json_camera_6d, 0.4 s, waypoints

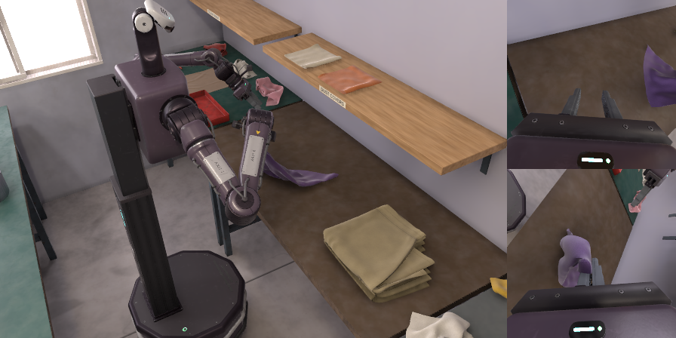R 49 -103 1761, 18 17 97, 21 -97 13, 2. L 22 -277 2090, 70 66 29, -11 50 -86, 40. Base. Camera 1176, -7 -80 -59
{"right": {"position": [0.049, -0.103, 1.761], "rotation": [-0.960, -0.184, 0.213, 0.214, -0.969, 0.126], "gripper": 0.002}, "left": {"position": [0.022, -0.277, 2.090], "rotation": [0.709, -0.566, -0.420, -0.109, 0.500, -0.859], "gripper": 0.040}, "base": [0.000, 0.000, 0.000]}

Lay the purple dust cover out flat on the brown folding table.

{"right": {"position": [0.049, -0.103, 1.761], "rotation": [-0.959, -0.186, 0.212, 0.215, -0.968, 0.126], "gripper": 0.001}, "left": {"position": [0.007, -0.182, 2.025], "rotation": [0.621, -0.318, -0.716, -0.550, 0.474, -0.688], "gripper": 0.036}, "base": [0.000, 0.000, 0.000]}
